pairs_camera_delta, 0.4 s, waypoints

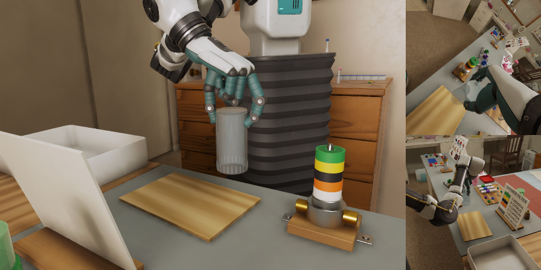R 51 -31 512, 5 96 26, 90 8 -43, 48, tips 15 13 124, 24 76 125, 6 77 125, -10 40 59, -21 40 53. Camera 296, -5 -96 -27

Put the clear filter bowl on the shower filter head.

position x=+77 y=-44 z=-43 rotation rx=+0.1 ry=+0.5 rz=+0.2 grip=-14 thumb thumb_x=+2 thumb_y=+25 thumb_z=-5 index index_x=-2 index_y=-13 index_z=-3 middle middle_x=+0 middle_y=-13 middle_z=-4 ring ring_x=+0 ring_y=+1 ring_z=-1 little little_x=+0 little_y=+1 little_z=-1
